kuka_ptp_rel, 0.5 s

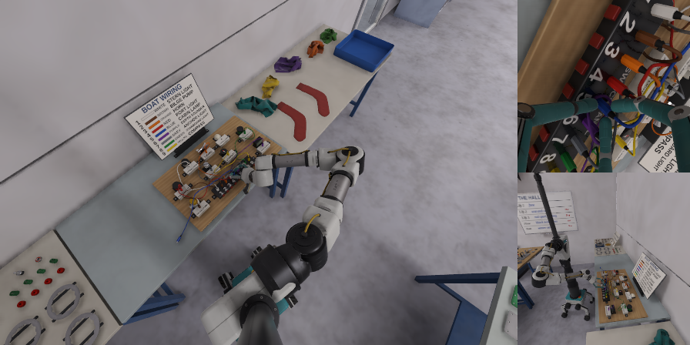R joints 64 72 -90 118 -148 40 -123, 550 -253 50, 68 18 -71, 69 18 70, 17, tips 0 -15 199, 12 10 199, -12 9 199. Torso joints 445. Base. Camera 28 -46 1099, 38 -27 -89, -59 -81 0

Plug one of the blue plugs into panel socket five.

PTP_REL {A1 0.05, A2 0.17, A3 0.14, A4 0.22, A5 0.12, A6 0.14, A7 -0.12}
GRIP(19.4)
SET_thumb({thumb_x 0.0, thumb_y 3.5, thumb_z -0.7})
SET_index({index_x -6.7, index_y -4.3, index_z -1.8})
SET_middle({middle_x 8.7, middle_y -4.2, middle_z -2.4})
SET_base({forward -0.3, left -0.1, turn_left -0.01})
